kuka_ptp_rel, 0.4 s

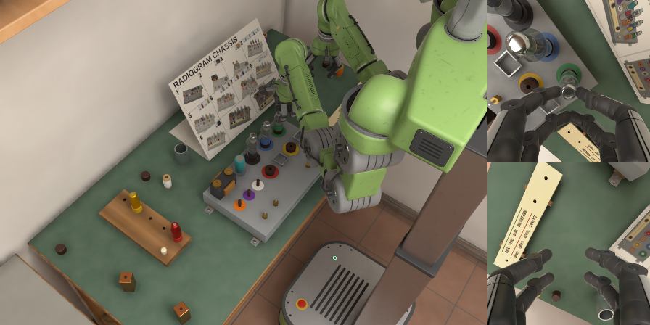R joints 20 -11 54 72 116 153 62, 458 -333 149, 0 0 -100, 83 56 0, 42, tips 18 -29 146, 18 29 147, -18 29 146, -18 -29 147. L joints -39 0 60 45 132 133 -50, 448 -101 147, 0 -1 -100, 76 -64 1, 16, tips 18 15 145, 18 -17 145, -18 -3 143, -18 6 144. Torso joints 825. Base. Camera -86 834 1341, 35 -47 -81, -79 -61 1

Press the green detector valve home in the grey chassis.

R: PTP_REL {A1 0.05, A2 0.14, A3 -0.14, A4 -0.06, A5 0.09, A6 -0.09, A7 0.04}
R: GRIP(41.7)
L: PTP_REL {A1 0.00, A2 0.12, A3 -0.16, A4 -0.07, A5 0.08, A6 -0.13, A7 0.09}
L: GRIP(19.3)
L: SET_thumb({thumb_x -0.4, thumb_y 33.9, thumb_z 18.9})
L: SET_index({index_x 0.0, index_y -46.5, index_z 31.4})
L: SET_middle({middle_x 0.0, middle_y -39.6, middle_z 32.3})
L: SET_ring({ring_x 0.0, ring_y 40.7, ring_z 31.3})
